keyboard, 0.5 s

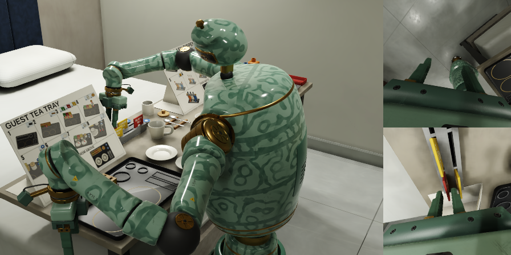R -321 817 1713, -10 98 -16, 84 0 -54, 20. L -273 705 858, 0 100 0, -7 0 100, 70. Base. Camera 903, 0 44 90, 100 0 0

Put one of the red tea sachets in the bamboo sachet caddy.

R> a1 f16
